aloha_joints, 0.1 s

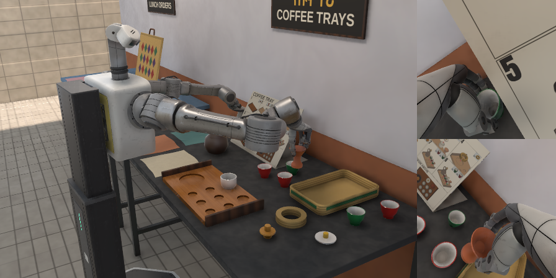R joints 50 79 -58 119 56 -54 49, 641 -352 174, 0 -1 -100, 98 21 0, 48, tips 13 16 134, 26 80 135, 7 81 135, -11 47 60. L joints 69 36 -67 27 -106 41 -164, 873 311 43, 0 0 -100, -99 -14 0, 49, tips 13 -17 134, 25 -82 135, 7 -83 135, -11 -43 65. Torso joints 725. Base. Camera -488 -1458 828, 50 79 -36, 84 -55 -4
[1.200, 0.621, -1.169, 0.465, -1.846, 0.724, -2.855, 0.48, 0.013, -0.017, 0.134, 0.025, -0.082, 0.135, 0.007, -0.083, 0.135, -0.011, -0.043, 0.065, 0.867, 1.387, -1.005, 2.069, 0.970, -0.936, 0.849, 0.46, 0.013, 0.016, 0.134, 0.026, 0.080, 0.135, 0.007, 0.081, 0.135, -0.011, 0.047, 0.060, 0.725, 0.000, 0.000, 0.000]

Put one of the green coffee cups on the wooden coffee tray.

[1.201, 0.626, -1.171, 0.474, -1.848, 0.727, -2.848, 0.33, 0.013, -0.026, 0.133, 0.025, -0.077, 0.134, 0.007, -0.078, 0.134, -0.011, -0.044, 0.062, 0.867, 1.388, -1.005, 2.069, 0.971, -0.937, 0.849, 0.32, 0.013, 0.025, 0.133, 0.025, 0.075, 0.135, 0.007, 0.078, 0.134, -0.011, 0.046, 0.061, 0.725, 0.000, 0.000, 0.000]
